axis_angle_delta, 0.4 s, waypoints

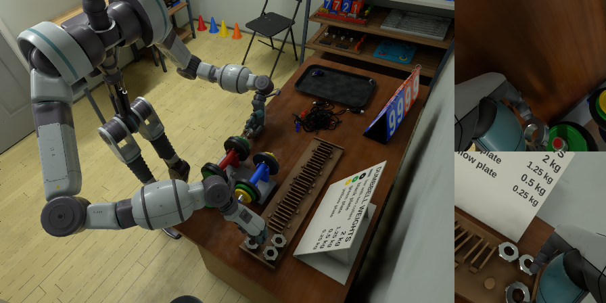R 730 -165 88, 0 0 -100, 100 -2 0, 32, tips 22 22 153, 21 95 155, 9 54 93. L 435 282 75, -1 -100 0, -17 1 98, 27, tips 27 -24 153, 28 -86 155, 9 -56 79. Base. Camera 990 -549 1090, -42 50 -75, 82 56 -9

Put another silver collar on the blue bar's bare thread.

right position: 0.1 -0.1 -5.1; rotation: -1.00 -0.08 0.05 0.5; gripper: 3.3; thumb: 0.0 0.0 0.0; index: 0.0 0.0 0.0; middle: 0.0 0.0 0.0
left position: 0.0 0.0 0.0; gripper: 1.2; thumb: 0.4 -4.1 -1.3; index: 0.1 4.0 -1.6; middle: 0.0 0.0 0.0
base: 0.0 0.0 0.0
